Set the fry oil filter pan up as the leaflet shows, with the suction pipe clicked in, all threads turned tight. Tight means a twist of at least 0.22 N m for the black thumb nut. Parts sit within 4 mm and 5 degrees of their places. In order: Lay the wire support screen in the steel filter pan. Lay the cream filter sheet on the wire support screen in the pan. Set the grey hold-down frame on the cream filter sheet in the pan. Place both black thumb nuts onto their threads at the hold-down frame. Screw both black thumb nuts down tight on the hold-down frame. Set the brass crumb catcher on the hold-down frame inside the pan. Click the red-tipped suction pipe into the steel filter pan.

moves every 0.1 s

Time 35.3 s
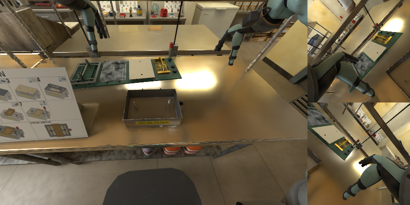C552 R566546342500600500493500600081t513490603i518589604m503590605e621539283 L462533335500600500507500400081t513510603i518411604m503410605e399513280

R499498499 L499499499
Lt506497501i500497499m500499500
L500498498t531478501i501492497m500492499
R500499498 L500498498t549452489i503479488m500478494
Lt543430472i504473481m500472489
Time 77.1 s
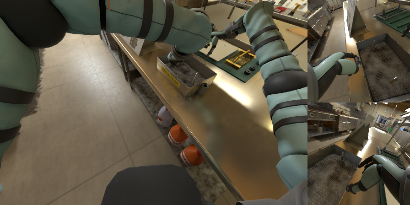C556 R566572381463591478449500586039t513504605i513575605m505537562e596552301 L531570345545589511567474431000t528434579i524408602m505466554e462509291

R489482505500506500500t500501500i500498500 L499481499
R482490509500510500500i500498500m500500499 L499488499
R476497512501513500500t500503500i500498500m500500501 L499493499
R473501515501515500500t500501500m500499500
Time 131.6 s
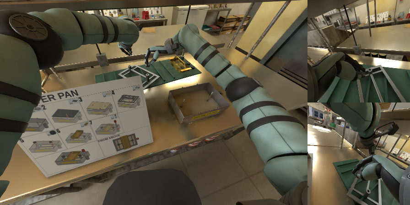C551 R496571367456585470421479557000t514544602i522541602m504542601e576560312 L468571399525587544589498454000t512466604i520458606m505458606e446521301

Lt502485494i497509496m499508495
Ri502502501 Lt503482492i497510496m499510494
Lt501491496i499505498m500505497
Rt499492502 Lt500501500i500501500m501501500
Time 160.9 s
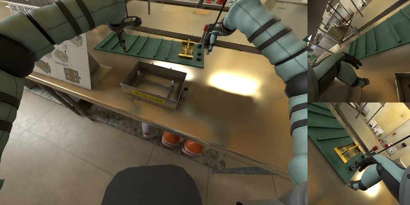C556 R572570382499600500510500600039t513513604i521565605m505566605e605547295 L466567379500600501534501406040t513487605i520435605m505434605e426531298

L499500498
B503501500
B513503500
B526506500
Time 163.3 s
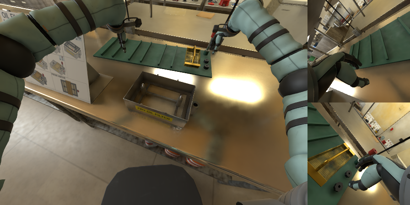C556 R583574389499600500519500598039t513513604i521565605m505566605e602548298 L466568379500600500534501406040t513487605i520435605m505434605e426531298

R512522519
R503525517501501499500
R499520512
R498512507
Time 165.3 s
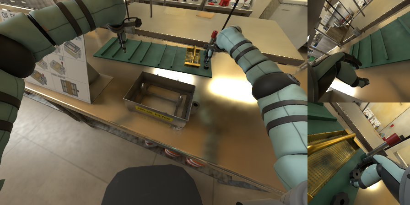C556 R588597399500600500523500597026t513520604i520558605m505558605e592556302 L466568379500600500534500406040t513487605i520435605m505434605e426531298

Rt500499500i500501500m500495500
Rt500501500i500499500m501500500
R499499498t500506499i500498499m500500499
Rt500509498i500496499m500499499
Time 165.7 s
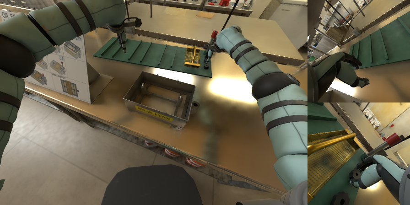C556 R588597399500600500523500597024t513520604i520557605m505556605e592556303 L466568379500600500534500406040t513487605i520435605m505434605e426531298

R499498498t500506499i500498500
R499496498i500497500
R499493498t501506499i499496499m500497499
R499488497
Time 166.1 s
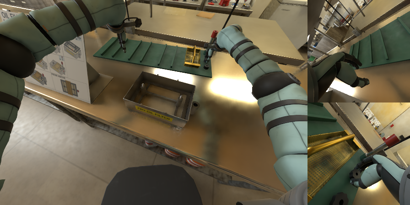C556 R588595399500600500523500597023t513521604i520557605m505556605e592556302 L466568379500600500534500406040t513487605i520435605m505434605e426531298

R499482497t501508499i499495499m500496499
R500475495
R500469493500501500500
R500465490t501509498
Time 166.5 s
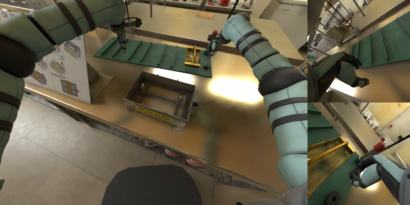C556 R588584398500600500523500597023t513521605i520557605m505556605e594552302 L466568379500600500534500406040t513487605i520435605m505434605e426531298

R500465487500502500500
R500473489i500495499m500496499
R500481492t501510497i499494498
R499490495m500495498
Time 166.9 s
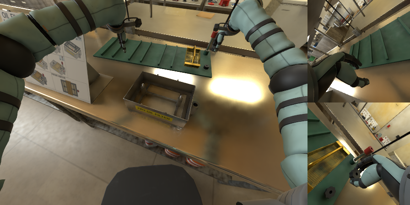C556 R588574394500600500525500597022t513521604i520556605m506556605e597548301 L466568379500600500534500406040t513487605i520435605m505434605e426531298

R499496497
Re497496502
hold
hold
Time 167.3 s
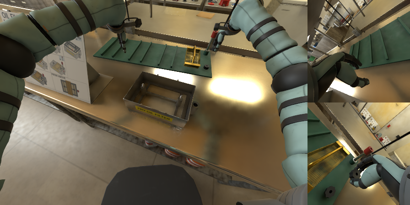C556 R588574394500600500525500597022t513521604i520556605m506555605e598547300 L466568379500600500534500406040t513487605i520435605m505434605e426531298

B500500499
B500499491
B500497475
B500495459
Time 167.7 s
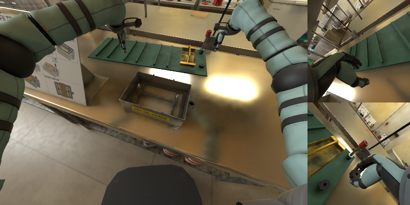C556 R589574394501600500525500597022t513521604i520556605m506555605e597547302 L466568379500600500534500406040t513487605i520435605m505434605e425531297

B500493447
B500492439
B500492437
B500493441
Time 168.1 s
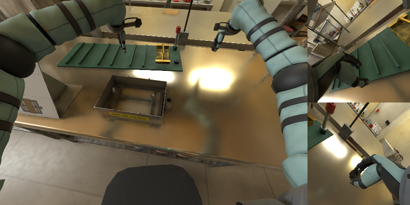C556 R588575394500600500525500597022t513521604i520556605m506555605e595547302 L466568379499600500534500406040t513487605i520435605m505434605e423531296

B500494450
B500496464
B500498481
B500498489
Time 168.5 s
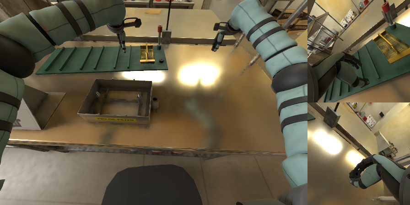C556 R588574394500600500525500597022t513521604i520556605m506555605e597547301 L466568379499600500534501406040t513487605i520435605m505434605e425531298

B501497482
B502496466
B502495451
B502493441
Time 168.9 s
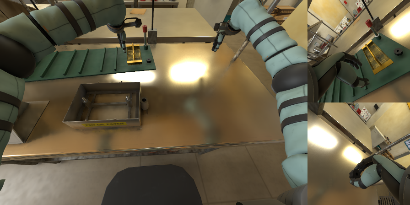C556 R589574394500600500525500597022t513521604i520556605m506555605e596547302 L466568379500600500533500406040t513487605i520435605m505434605e424531296

B503492438
B503493439
B502494445
B501495458
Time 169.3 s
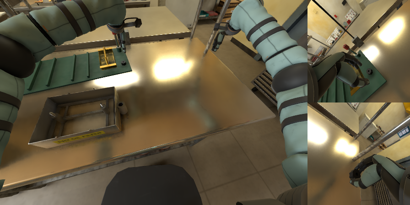C556 R588575394500600500525500597022t513521604i520556605m506555605e596547301 L466568379499600500534500406040t513487605i520435605m505434605e424531297

B501497474
hold
hold
L492502500 B500500500
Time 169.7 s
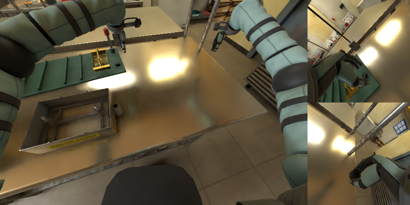C556 R588574394500600500525500597022t513521604i520556605m506555605e598547300 L465568379500600500534500406040t513487605i520435605m505434605e426531298

L487505502
L479510505
L471515507
L468519509
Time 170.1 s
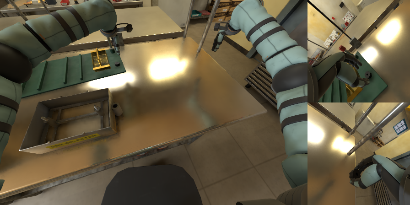C556 R588574394500600500525500597022t513521604i520556605m506555605e598547300 L455574382500600500534500406040t513487605i520435605m505434605e421535297

L471522510
L480523511500500499500
L489523511
L496518508
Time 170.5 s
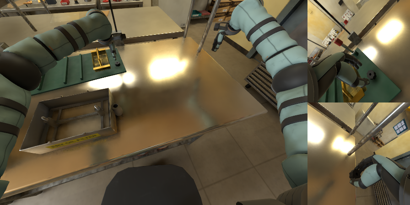C556 R588574394500600500525500597022t513521604i520556605m506555605e598547300 L448585388501600500533499406040t513487605i520435605m505434605e421541298

L499511504
L500504501
L499500498
hold
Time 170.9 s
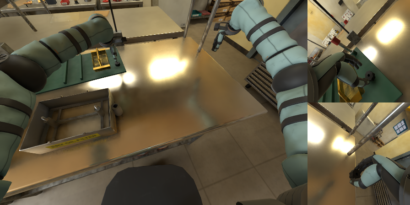C556 R588574394500600500525500597022t513521604i520556605m506555605e598547300 L448587389501600500533500406040t513487605i520435605m505434605e422543298

L499499498
hold
L501504498
L501510498500500501500
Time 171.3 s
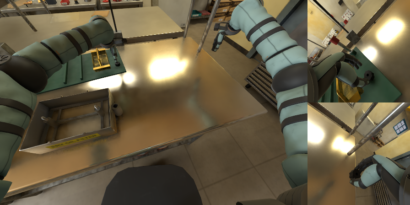C556 R588574394500600500525500597022t513521604i520556605m506555605e598547300 L448589389500600500533500406040t513487605i520435605m505434605e422544299

L500513498
L500512498
L500510498
L500508498t500496500i500503500m500503500
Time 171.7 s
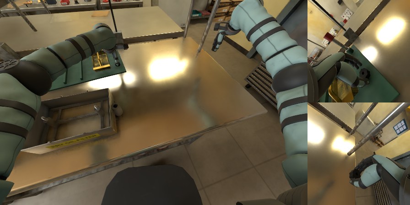C556 R588574394500600500525500597022t513521604i520556605m506555605e598547300 L448594389500600500533500406040t513487605i520435605m505434605e423547299

L500505498t500494500i500505500m500505500
L499502498t500494500i500505500m500505500
L499501498t500494499i500505500m500505500
Lt500494499i500505500m500505500
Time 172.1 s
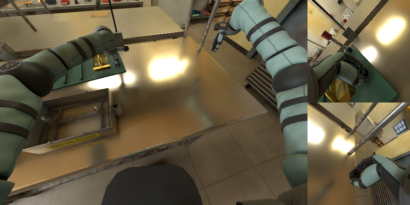C556 R588574394500600500525500597022t513521604i520556605m506555605e598547300 L448597389500600500533500406027t513480605i520441605m505440605e423548299

L500500498t500495500i500505500m500505500
L500500498t500501500i500501500m500501500
Lt500496499i500502499m500502499
L499500498t501491498i500503499m500503499
Lt501488497i499505499m500505498
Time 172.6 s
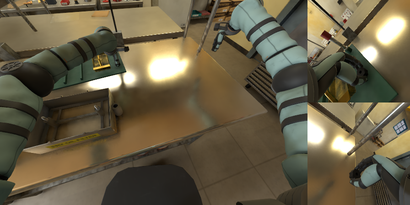C556 R588574394500600500525500597022t513521604i520556605m506555605e598547300 L448597389500600500533500406023t513478604i520443605m505442605e423548299

hold
Li499506499m500505498
L499497498
L499494498
L500489498
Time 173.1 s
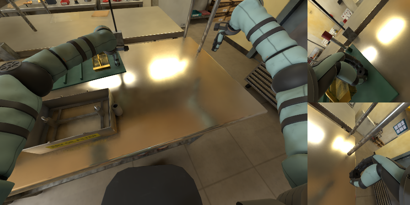C556 R588574394500600500525500597022t513521604i520556605m506555605e598547300 L448596389500600500533500406023t513478604i520443605m505443605e423548299

L500483498
L500476498
L500470499500501500500e506485501
L501465500500502500500
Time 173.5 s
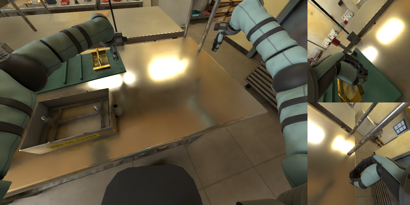C556 R588574394500600500525500597022t513521604i520556605m506555605e598547300 L448585389500600500532500405023t513478604i520443605m505443605e423543299

L501464500500502500500
L501472500
L501481500500501500500
L500490499
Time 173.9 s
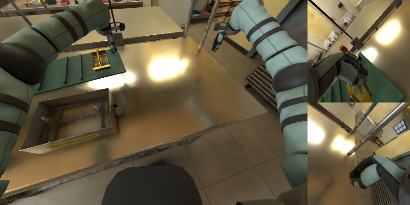C556 R588574394500600500525500597022t513521604i520556605m506555605e598547300 L449575390500600500530500405023t513478604i520443605m505443605e425537299

hold
hold
hold
B497502504
B489508516
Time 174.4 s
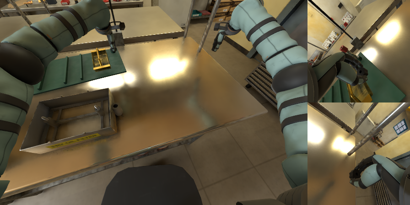C556 R588575394500600500525500597022t513521604i520556605m506555605e598547300 L449575390499600500530500405023t513478604i520443605m505443605e425537298

B478516531
B467523546
B458529557
B454532563
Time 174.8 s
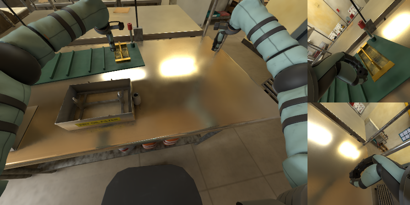C556 R588574393500600500525500597022t513521604i520556605m506555605e598546298 L448574389499600500531500405023t513478604i520443605m505443605e424537297

B453532564
B456530561
B462526554
B470520542
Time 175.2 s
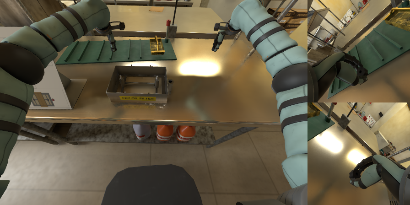C555 R589574395500600500525500597022t513521604i520556605m506555605e599547301 L449574390500600500530500405023t513478604i520443605m505443605e427537300

B481513526
B493505511
hold
hold
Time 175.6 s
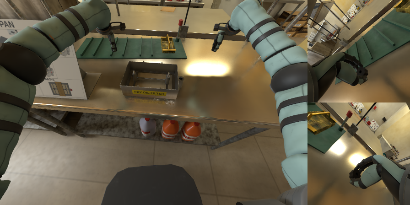C555 R589574395500600500525500597022t513521604i520556605m506555605e598547301 L449575391500600500530500405023t513478604i520443605m505443605e427538300

hold
hold
hold
hold
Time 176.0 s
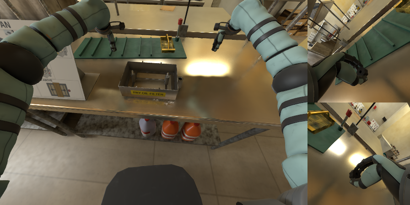C556 R588574394500600500525500597022t513521604i520556605m506555605e599547300 L449574390500600500531500405023t513478604i520443605m505443605e426537299

hold
hold
hold
R493497493500499500500t502511498i500495499m499496499 L502497494
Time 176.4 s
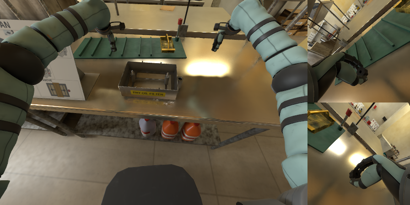C556 R588575394500600500525500597022t513521604i520556605m506555605e598547300 L449575390500600500530500405023t513478604i520443605m505443605e426537299

R485496487500497500500 L505497489500499500500
R475495481500494500500 L509496483500498500500
R466495477500493500500 L513496479500497500500
R461495473500492500500 L516496477500496499500
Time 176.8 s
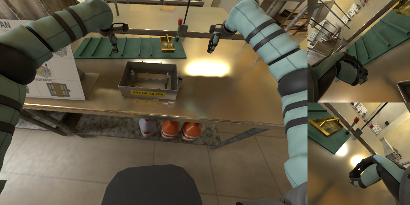C556 R578574387501600500517499598022t514521604i520557605m505555605e603548297 L453574384499600500533500406023t513478604i520443605m505443605e422536298

R458495472500491501500 L516495476500496499500
R457495472499490501500 L517495475500496500500
R458495471499490501500 L517495475499496500500
R458495471499491501500 L517495476499497500500
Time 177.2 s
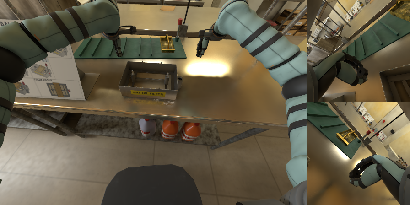C556 R560572375500600501503499600022t514521604i520557605m505555605e605549296 L461572374500600501539501408023t513478604i520443605m505443605e419533296

R457495471499491500500t500510498 L517495476499497500500
R457494472499490500500 L517495476499496499500
R457495472499490501500 L517495476500496499500
R457494471500491501500 L517495476500496500500
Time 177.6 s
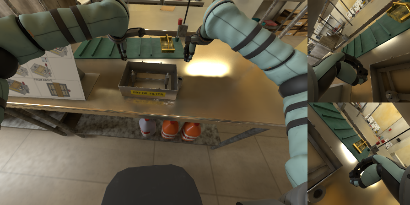C556 R541571363500600501489500599022t514521605i520557605m505555605e602548298 L469571364500600501544501410023t513478604i520443605m505443605e419529296

R458495471499491500500 L517495476499496500500
R461497474499491500500 L515497477499497500500
R465499476500492501500 L513499480500497500500
R474505482500495501500 L510505485
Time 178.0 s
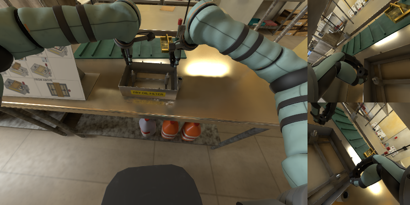C556 R524570352500600501476499597022t514521605i520557605m505555605e596547301 L476570355500600501549501413023t513478604i520443605m505443605e422525296

R485510489499497500500 L507510490499499500500
R493510495499498500500 L503511495m500504499
R498508498500496501500 L501508498
R500503499500481500500 L500503499
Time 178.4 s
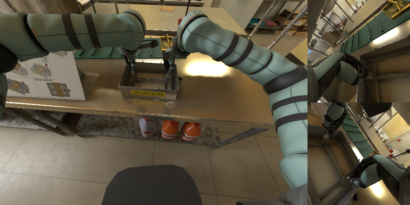C556 R520575349500600500471500596022t514521605i520557605m505555605e595550302 L478575352500600500550500413023t513478604i520443605m505442605e423526296

R500500499500464500500
R500499499500457500500t499510497
R501498499500455500500
R500498499500455501500e491516502
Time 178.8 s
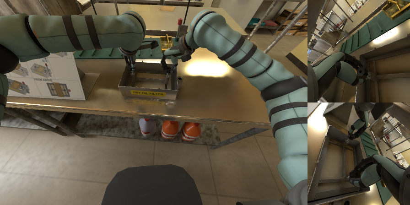C556 R520575349501600500427501568022t513521604i520557605m505555605e597557300 L478575352500600500549500413023t513478604i520443605m505442605e423526297

R499499499500456501500
R499499499500456500500
R500498499501455500500
R500498499501455500500
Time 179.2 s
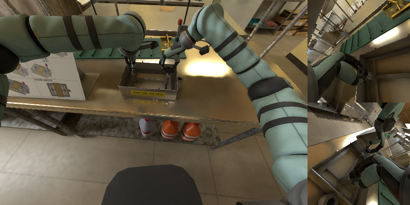C556 R520575349499600500400499497022t512521604i520557605m505556605e589559303 L478576352500600500550500413023t513478604i520443605m505442605e423527296

R499498499501459500500
R499498499501475499500
R499498498500492499500
R500498498500499499500t502510498i499494499
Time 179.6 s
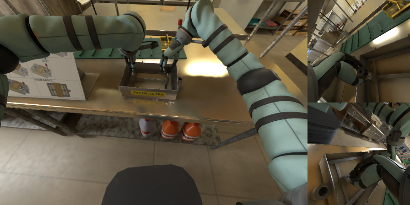C556 R520575349499600500409499459022t512521604i520557605m505556605e582556306 L478576352500600500549500413023t513478604i520443605m505442605e423526296

hold
hold
hold
R500501499 L500501499
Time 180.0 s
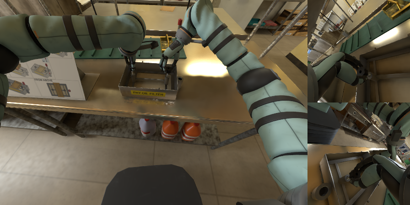C556 R520575349500600500409500459022t513521604i520557606m505556605e581555307 L478575352500600500549500413023t513478604i520443605m505442605e423526296

R500503499 L500502499
R500503499 L500503499
R500504499 L499505499
R500505499 L499505499
